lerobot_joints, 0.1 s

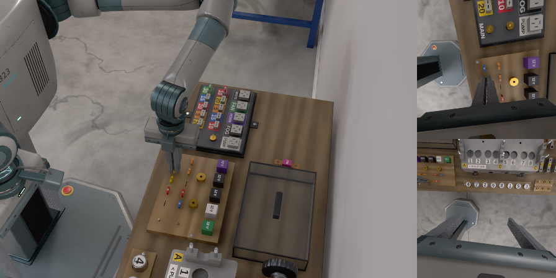R joints 126 70 -89 128 -58 109 -117, 382 -365 316, 0 0 -100, 0 -100 0, 128. L joints 92 24 -105 121 -95 77 14, 467 51 17, 0 0 -100, 99 11 0, 4. Torso joints 667. Camera 798 -664 1085, -20 60 -77, 95 32 0
{"right_j1.pos": 126.4, "right_j2.pos": 70.1, "right_j3.pos": -89.5, "right_j4.pos": 127.8, "right_j5.pos": -57.8, "right_j6.pos": 108.8, "right_j7.pos": -116.7, "right_grip.pos": 100, "left_j1.pos": 92.3, "left_j2.pos": 23.7, "left_j3.pos": -104.6, "left_j4.pos": 121.0, "left_j5.pos": -95.4, "left_j6.pos": 77.0, "left_j7.pos": 14.0, "left_grip.pos": 3, "t1.pos": 667.4}

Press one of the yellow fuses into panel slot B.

{"right_j1.pos": 126.4, "right_j2.pos": 70.1, "right_j3.pos": -89.5, "right_j4.pos": 127.9, "right_j5.pos": -57.7, "right_j6.pos": 108.8, "right_j7.pos": -116.7, "right_grip.pos": 100, "left_j1.pos": 94.7, "left_j2.pos": 25.6, "left_j3.pos": -103.1, "left_j4.pos": 122.2, "left_j5.pos": -92.4, "left_j6.pos": 78.2, "left_j7.pos": 12.7, "left_grip.pos": 0, "t1.pos": 667.5}
